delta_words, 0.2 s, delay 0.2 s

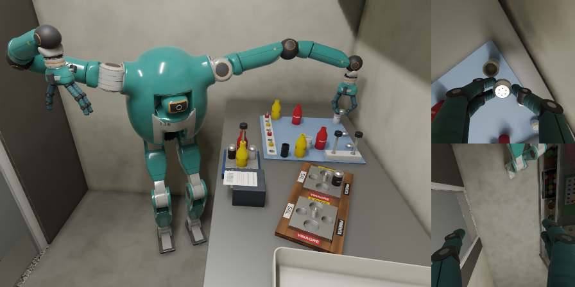R -506 422 914, 0 100 0, 98 0 -20, 126, tips 0 -75 146, 12 74 147, -12 74 147. L 625 613 1299, 1 100 -1, 74 -1 -67, 23, tips 0 21 145, 12 -20 146, -12 -19 146. Base. Camera 707, 0 53 85, 100 0 0

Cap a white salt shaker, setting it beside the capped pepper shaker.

R right 0 L left 3 up 1 away 29 tipaway 0 close 15t500488496i500508497m500509497 B500500500
